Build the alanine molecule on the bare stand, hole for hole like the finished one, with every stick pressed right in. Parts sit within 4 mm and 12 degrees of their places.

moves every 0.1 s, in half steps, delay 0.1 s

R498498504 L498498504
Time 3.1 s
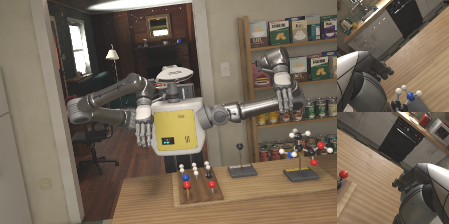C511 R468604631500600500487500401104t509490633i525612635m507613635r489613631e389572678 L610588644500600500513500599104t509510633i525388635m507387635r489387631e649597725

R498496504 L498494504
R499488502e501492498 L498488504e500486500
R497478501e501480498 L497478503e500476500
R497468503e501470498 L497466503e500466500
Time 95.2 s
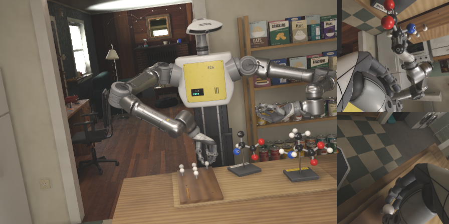C511 R528650678495598483593511534016t516533634i526566635m507565635r489543571e435562698 L591591661414450490547429448013t516464635i526435635m507435635r489457571e689576729

Rt500504499i500499499m500500499 L478530535533484504500e503538544
Rt501511498i499497499m500498499r500500498 L475542531533486504500e497548542
R499498502t501513497i499495499m500498498r500500497 L473548526533486504500e490562543
R499490502t501508498i499496499r500500497 L472554523533484504500e482572547
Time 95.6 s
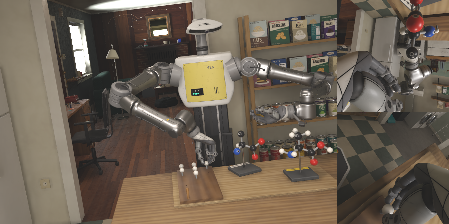C511 R528650678495598483593511534015t516533634i526565635m507564635r489543571e435562698 L587597668418453469556445438013t516464635i526435635m507435635r489457571e690584740

R499482504t500508497i499494498m499496498r500500497 L472558522532484506500e479574550
R499476504t500508497r500500497 L471560519532484506500e477568545
R500472500503500499500t501510497i499493498m500495498r500500497 L472560517530484505500
R502462494508504495500t501510498r500500497 L473556513528484506500
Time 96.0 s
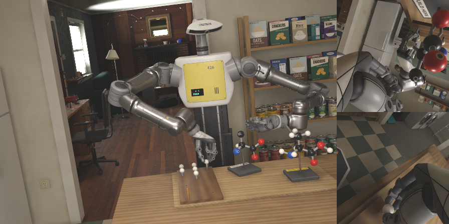C511 R528647679495598483593511534014t516534634i526565635m506563635r489543567e434560698 L582610671424459449565463434013t516464635i526435635m507435635r489457571e686599750

R505458487516508491500t501511498m500496499r500501497 L479548511524486505500
R507462481524512488500t501511497r500501497 L484536509516490502500
R511470476531512486500t501513497i499493498r500501497 L486524508513494501500
R512478475531514486500t501514496i498492498m500495498r500501498 L492512503
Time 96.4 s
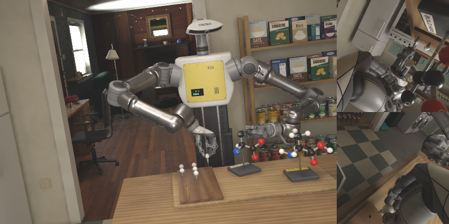C511 R530640676500600494595502530013t516535634i526564635m507563635r489544563e433561699 L578620672432466435573477435013t516464635i526435635m507435635r489457571e683605755

R514482475531514486500t501514496
R516482476532514484500t501514496i498490497m500493498r500502499
R518480475532514484500t501514496
R521478474529514485500t501514496
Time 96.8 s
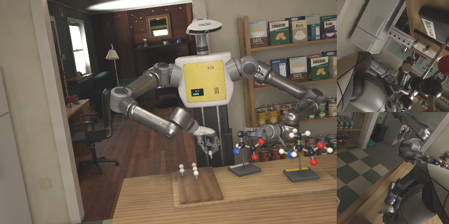C511 R533635671511598518597486519012t516535634i526565636m507563635r489546561e435569699 L577622672433468433574479436013t516464635i526435635m507435635r489457571e683606755

R523476473529514485500t501514496
R527474474531514486500t501515496i498491497
R530470473531514486500t501515496
R534468472529514485500t501515495 L499498504
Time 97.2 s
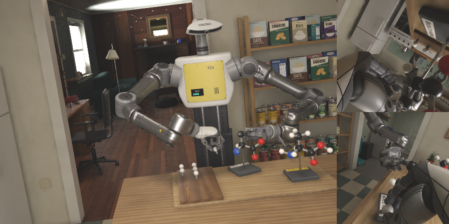C511 R539630666524590538596473504012t516535634i526564636m507562636r489547560e441575698 L577622672432468433573479436013t516464635i526435635m507435635r489457571e683606755

R533468470529514485500t501515495
R531466469532514484500t501515495
R529464468532514484500t501515496
R529464468531514486500t501514496
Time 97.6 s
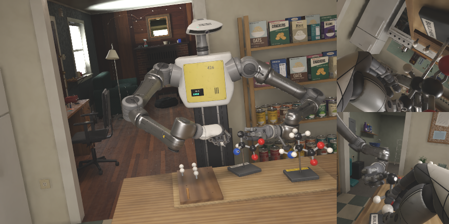C511 R547623660537576554592464488012t516535634i526564636m507562636r489547560e449580696 L577622673432468433573479436013t516464635i526435635m507435635r489457571e683606755

R527464468529514485500t501514496
R524468471527514487500t501515495
R520472476523512490500t501515495
R513478482518508492500t501515496
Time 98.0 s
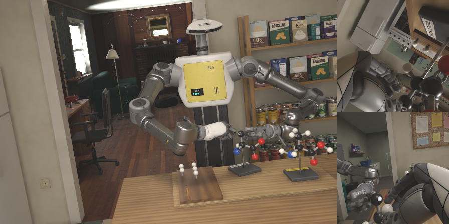C511 R553615653550558564586459470012t516535634i526564636m507562636r489547560e457584694 L577622673432468433573479436013t516464635i526435635m507435635r489457571e683606755

R509482488513506494500t500514496
R504490495506504496500t500514496
Rt500515496
Rt500515495
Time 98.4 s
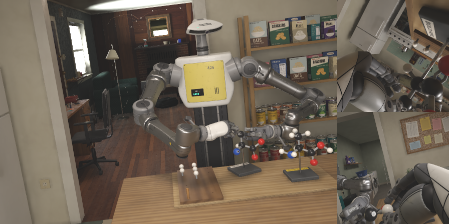C511 R556611649555549567583459462012t516535634i526564636m507562636r489547560e461585693 L577622673432468433573479436013t516464635i526435635m507435635r489457571e683606755

Rt500515495
Rt500515495 L497498501
R501500509500502500500t500514496 L494496498
R504502512t500514496 L490494494
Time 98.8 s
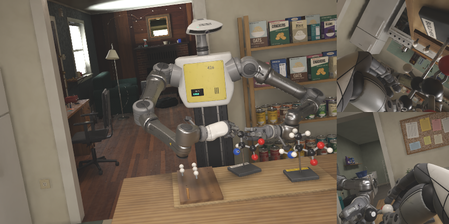C511 R556611649555549567583458462012t516535634i526564636m507562636r489547560e461586694 L577622673432468433573479436013t516464635i526435635m507435635r489457571e683606755

R505504515501502498500t500514496 L485492490
R507504515t500515496m499495497 L485492490
R508504514t500515496 L488492493
R506502513t500515496 L491494496
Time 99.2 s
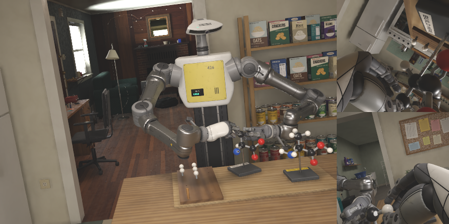C511 R558612652557548567582458461012t516535634i526564636m507562635r489547560e459587695 L575621670432468433573479436013t516464635i526435635m507435635r489457571e682606752

R505502510500502500500t500514496 L493496497
R501502509t500514496 L494496498
R501500509t500514496
R502500507t500514496 L496496500
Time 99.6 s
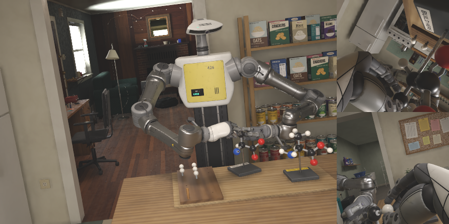C511 R559613653557548566582458460012t516535635i526564636m506562635r489547560e458588695 L573621669432468433573479436013t516464635i526435635m507435635r489457571e682606750

R502500507t500514496 L496496499
R503500508t500514495 L494496498
R505500510t500515495 L494496498m500499501
R505502510t500515495 L493496497
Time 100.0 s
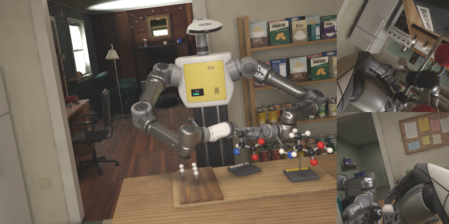C511 R560613654557548566582458460012t516535635i526564636m506562635r489547560e458588695 L573620669432468434573479435013t516464635i526435635m506436634r489457571e682606750

R503502510t500515496
Rt499515496 Lm501498501
Rt499515496 Lt500499499m501498502
Rt499515496m501496499 L497496497
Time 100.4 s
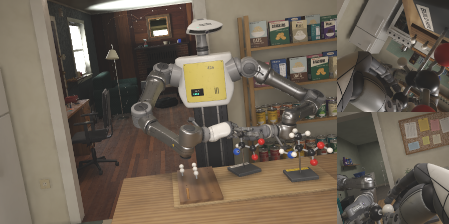C511 R560613654557548566581458460012t516534634i526564636m506561634r489547560e458589696 L573620668432468434573479435013t516465635i526435635m507436634r489457571e682606750

Rt499515496 Lm500498502
Rt500518494i498490496m500495498 L496496499500498500500m500498502
R507504509503494499500t501527489i497485494m499490495
R509506510507488498500t502532487i497483493m499487494
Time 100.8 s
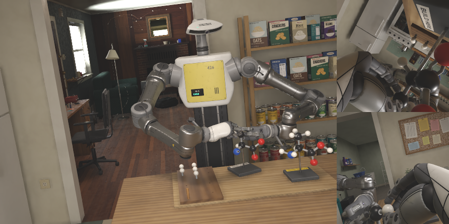C511 R560613654558548566581458460012t516534635i526564636m507562635r489547560e458589696 L573620668432468434573479436013t516464634i526435635m507435635r489457571e682606750

R511506511505490498500t502532487i497482493 L495496496m500498502
R510504514t501531487 L494496493
R508504518t501531487 L492494493t500500501
R509506523t501531487 L490492492
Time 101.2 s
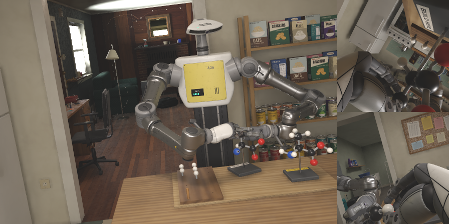C511 R561614654555546570583458462011t516535634i526563635m506562635r489547560e463589694 L573620668432468434573479435013t516464634i526435635m507434635r489457571e682607750

R510508523t504532487i496484494m499486493 L489492489t500501501
Rt504532487 L490492488
R512508524t504532487 L490490488
Rt504531486 Li500499500
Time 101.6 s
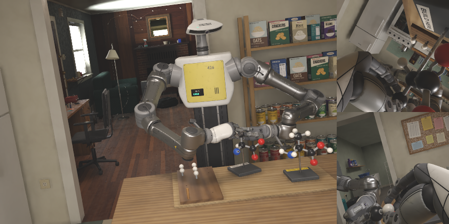C511 R561614654555546570582458462011t516536634i526564636m506561634r489547560e462589695 L572620669432468434573479435013t516464634i526435635m507434635r489457571e682607750

R510508519t504532486 L493492491m501500502
R507506515t504531486 L495494496
R504504512t503531487i497483493 L500498500
R501502509t503531487 L503500503i500501500
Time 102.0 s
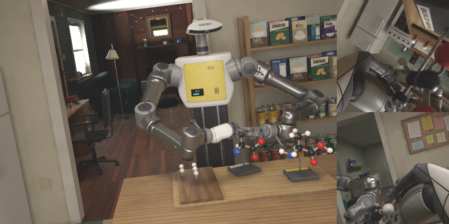C511 R561614654555546570583458462011t516536634i526564636m505561634r489547560e462589695 L573620669432468434573479435014t516464635i526434635m507434636r489457571e682606750

Rt503530487 L503500503
R501500509t503530487 Lm500502500
Rt503530487 Lm499502499
Rt503530487 Lm499503498
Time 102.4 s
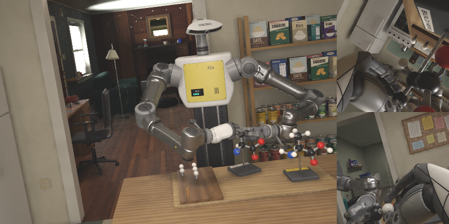C511 R561614655555545570583458463010t516537634i526565636m505561635r489547560e463589695 L573621669433468433574479436015t516465635i526435635m508432637r489457571e682606751

Rt503530487
R496500509497500501500t503530487 Lm500504498
R496498511495502502500t503530487 L500498504
R494498510494504504500t503530487 L502498505m500505498
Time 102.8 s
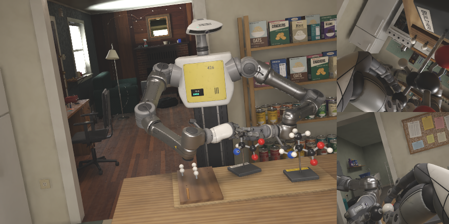C511 R561614655555546570583458463010t516537634i526565636m505561635r489547560e462589695 L573621669433468433574479436015t516465635i526435635m507432637r489457571e682606751

R495498509494504504500t503530487 L502500505m500505497
Rt503530487 L500500504m500505498
R499500504t503530487 Lm500504498
Rt504530487i496482493 Lm500499500
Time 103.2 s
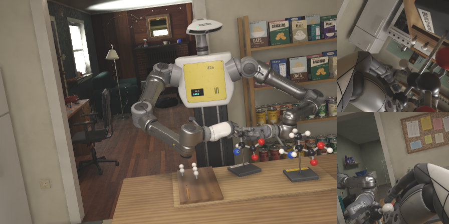C511 R560614655556549567583458462010t516537634i526565636m505561635r489547560e458588695 L574621670433468433574479436013t516465635i526435635m507437634r489457571e682606752

Rt504530487 Lm500497501
Rt504530487
Rt504530487
Rt504530487 Lm500499501
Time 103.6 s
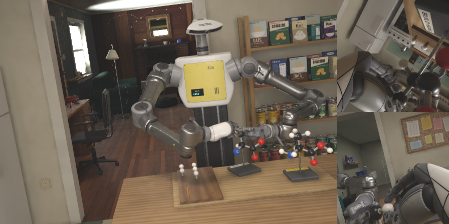C511 R560614655556549567583459462010t516537634i526565636m505561635r489547560e459588695 L574621670433468433574479436013t516465635i526435635m507435635r489457571e682606752

R501498503498494506500t504530487 L497496503
R506494500495486509500t504530487 L492496503
R509492499493482512500t504530487 L493496502
R511494500495482513500t504530487 L496498500
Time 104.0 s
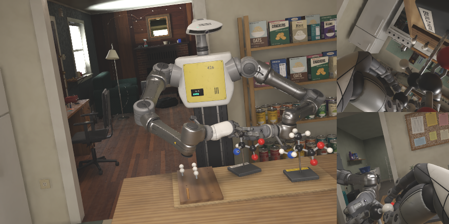C511 R561613655549553569586461468010t516537634i526565636m505561635r489547560e461586693 L573621670433468433574479436014t516465635i526435635m507435635r489457571e682606751

R506496502496488509500t504530487 L496496499
R502498505t504530487 L494496498
R499500508t504530487 L495494496
R500502511t504530487 L495496496
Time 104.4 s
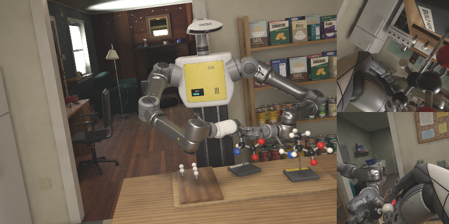C511 R562613654542556571590465475010t516537634i526565636m505561635r489547560e467581690 L573620669433468433574479436014t516465635i526435635m507434635r489457571e682606751

Rt504530487 L495496496
Rt504530487 Lm500502500
Rt504530487 Lt500499499
Rt504530487
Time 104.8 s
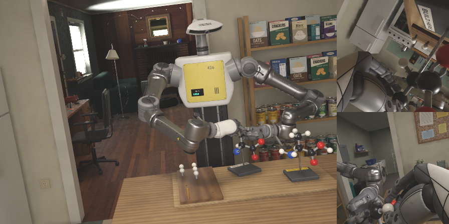C511 R562613654542557571590465474010t516537634i526565636m505560635r489547560e467581690 L573620669432468433573479436014t516465635i526435635m507434635r489457571e682606750

Rt504530487
R502502511t504530487 L497496497m500503500
R504504512501498498500t504530487
R504506512t504530487 L496494494
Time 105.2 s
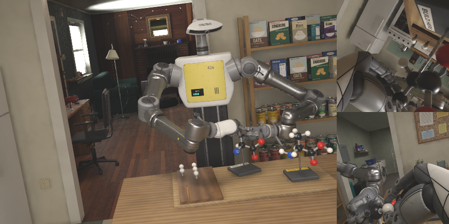C511 R562613654542557571590465474010t516537634i526565636m505560634r489547560e467581690 L573620669432468434573479436014t516464634i526435635m507434635r489457571e682606750

R505506515t504530487 L494494493t500499500
R505508519t504530487 L493494491
R509508523t504530487 L491492490
R510510525t503531487 L492492488m499504499
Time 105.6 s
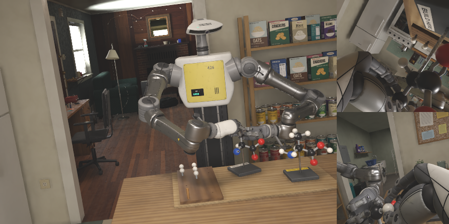C511 R562613655542556571590465474010t516536634i526565636m505560634r489547560e467582690 L572620669432468434573479435014t516464634i526435635m507434635r489457571e682606750

R510512525t503531487 L492490486
R510512525t503531487 L490490486
Rt503531487 L492490488t500497500i500502500m500502500
R507510522t503531487 L494492493t500493499i499504499m500503500r500500498
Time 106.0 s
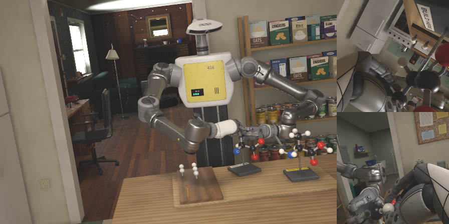C511 R562613655542556571590465474010t516536634i526565636m505560634r489547560e467582690 L572620669432468434573479435014t516464634i526434636m506433635r489457571e682606750

R506508517t503531487 L497494497t500494498r500500497
R504504512t503531487 L501498503t500494498m500504499r500500497
R501502509t503531487 L503500508t500495498r500500497
Rt503530487 L502500507t500496499r500500497
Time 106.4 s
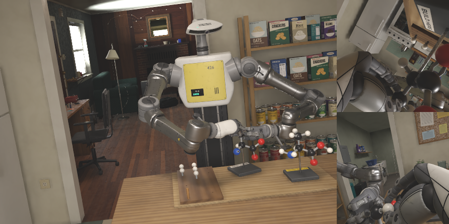C511 R562613655542556571590465475010t516537634i526565636m505560634r489547560e467582690 L573620669433468433574479436012t517462633i525435636m506433635r489456569e682606751

R501502509t503530487 L500500506t500497499i500503499
Rt503530487 Lt500498500r500499497
Rt503530487 Lt499501500i500499500m501500500
Rt503530487
R504500506500494504500t503530487
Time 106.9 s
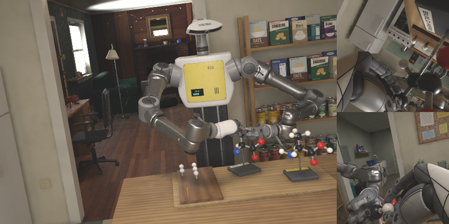C511 R562613655542556572590465475010t516537634i526565636m505560634r489547560e468582690 L573621670433468433574479436006t517459633i525439634m506436634r489456565e682606751

R507498503499486508500t503530487 Lr500500501
R510496502498482510500t503530487 L499496502t499504502i501497501m500499501r500501506
R508496501499482508500t503530487 L500496500
R506498502498488506500t503530487 L498496499r500501506
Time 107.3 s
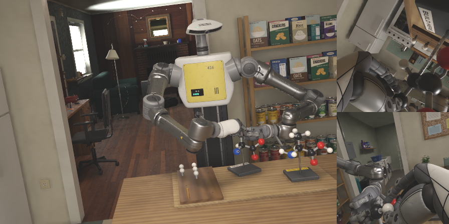C511 R563613654534558574593469482010t516537634i526565636m505560634r489547560e475579688 L573621670433468433574479436009t517461633i525437635m507435634r489456566e682606752

Rt503530487 Lt500501500
Rt503530487 Lm499501500r500500501
R497498503t503530487 L497498503
Rt503530487m501487493
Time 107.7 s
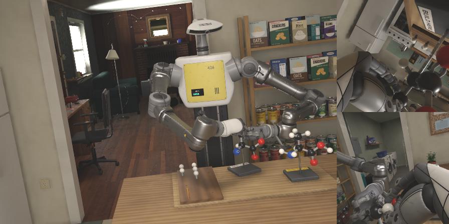C511 R564613654528559576595471487010t516537634i526565636m505560635r489547560e480578687 L573620670433468433574479436014t516464634i526435636m507434635r489457572e682606751

R499498504t503530487 Lm500501500
Rt503530487 L499498502
Rt503530487i496482493m499486492
R497498507t503530487
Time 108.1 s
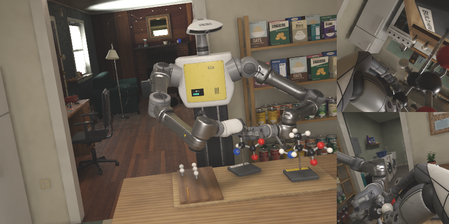C511 R564613654528559576595471487010t516537634i527565636m507561635r489547560e480578687 L573620670433468433574479436014t516464634i526435636m506434636r489457571e682606751

R498500512503500499500t503530487 L496496499m501501500
R499502515503502497500t503527489i497484494m501488493 L493494495
R501504515t504530487i496482493m501487493 L494494493
R504506519t504530487i496482493 L495494492m500502499
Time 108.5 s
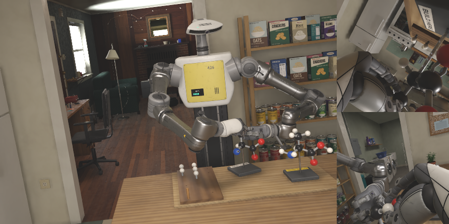C511 R563612654530558576594470486010t516537634i526565636m505560634r489547560e479578688 L573620669433468433574479436014t516464634i526435635m507433636r489457571e682606751

R507508522t504530487 L494494489m500503499
R506510524t504530487 L492492486
R507512526t503530487 L490492486i499501500m500504499
R507510526t503530487 L491490484m500505499
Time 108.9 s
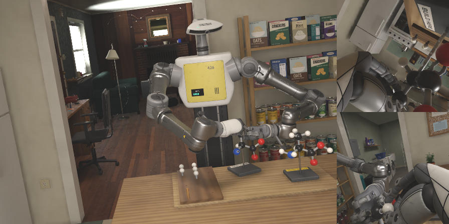C511 R564613655531558576594470485010t516537634i526565636m506561634r489547560e477579688 L573620669432468434573479435015t516464634i526434636m507432635r489457571e682606750

Rt503531487m500487493 Lm500506500
Rt503531487 Li499503499
R504506519t503531487 L495494492m500507500
R501502513t503531487 L496496499m500508500
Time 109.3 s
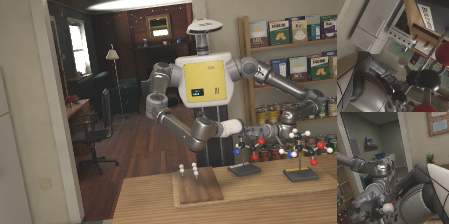C511 R564613655531558576594470485010t516536634i526565636m506561634r489547560e477579688 L573620669432469434573479435016t516465634i526433636m507432635r489457571e682606749

R500500511t503531487 L500500504t500499500
R498498506t503530487 L503502508i500503499m500508499
Rt503530487 L502502507
Rt503530487 Li501500500
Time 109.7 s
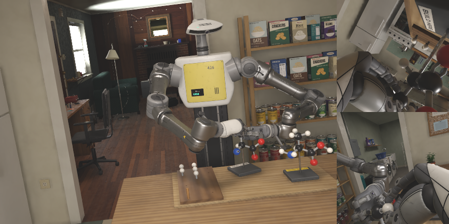C511 R564613655530558576594470485010t516537634i526565636m506561635r489547560e478579688 L573620670432468434573479436013t516464634i525436635m507435637r489457571e682606751

Rt503530487 Li500499501
Rt503530487 Lm500504498
R497498507500502500500t503529488i497483494 Lm500503498
R493500508502510494500t503527489i497484494m500488493 L501500503m500503497
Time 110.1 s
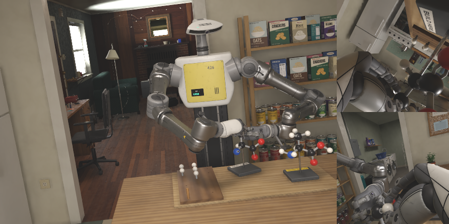C511 R564613655530558576594470485010t516537634i526565636m506561635r489547560e478579688 L573621670433468433574479436012t516464634i525435636m507437636r489457571e682606752

R486502510502518488500t503525490i497485494m500489494 L502500505
R482504513503524486500t502524491i496486495 L502500505m499502498
R480504512503526486500t502523491 Lm500497501
R483504511505526487500t502522492 Lm500496502
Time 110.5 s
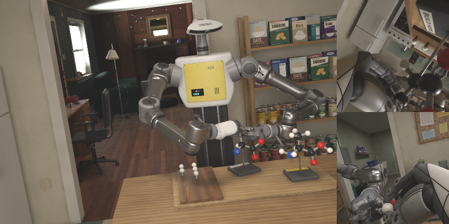C511 R562614656544554572589464472010t516537634i527565636m507561635r489547560e468583691 L574621671433468433574479436011t516464634i525435636m507439633r489457571e682606752

R484502509504524489500t502522492
R489502506503514493500t502521492 Lm500498501
Rt502521492m499489494
R501498503501498498500t502518494i497488496m499491496
